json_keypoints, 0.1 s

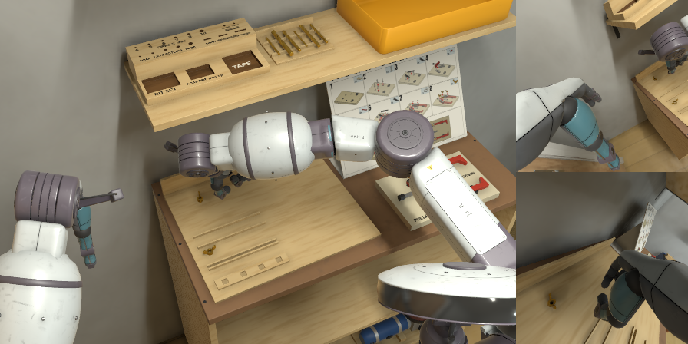R 827 121 82, 0 0 -100, 39 -92 0, 5, tips 24 40 134, 27 77 135, 9 54 92. L 643 495 318, 0 0 -100, -100 0 0, 119, tips 22 14 152, 30 -130 154, 6 -130 154. Base. Camera -136 444 1195, 64 -26 -72, -40 -92 -2
{"right": {"points": [826.3, 121.6, 201.8, 821.8, 132.6, 81.7, 831.4, 109.5, 81.8], "thumb": [24.2, 40.0, 133.7], "index": [26.7, 76.5, 135.4], "middle": [8.9, 54.2, 92.5]}, "left": {"points": [643.6, 494.8, 437.6, 573.6, 494.8, 317.8, 712.6, 494.9, 317.4], "thumb": [21.5, 13.6, 151.9], "index": [29.9, -129.6, 153.6], "middle": [5.8, -130.2, 154.5]}, "base": [0.0, 0.0, 0.000]}

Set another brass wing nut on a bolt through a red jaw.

{"right": {"points": [850.3, 167.6, 200.8, 846.6, 179.0, 80.7, 854.4, 155.2, 80.8], "thumb": [24.5, 39.5, 133.6], "middle": [8.9, 54.3, 92.3]}, "left": {"points": [643.9, 495.3, 437.1, 574.1, 495.1, 317.3, 713.1, 495.3, 316.9]}, "base": [-0.1, 0.1, 0.000]}
